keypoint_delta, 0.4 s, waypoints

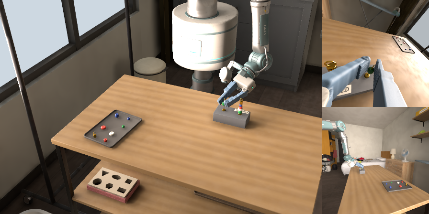R 224 902 1366, -71 48 -52, -63 -10 77, 15. Base. Camera 989, -2 56 83, 100 3 0

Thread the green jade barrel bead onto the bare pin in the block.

R500511500497499503503500496 B500500500
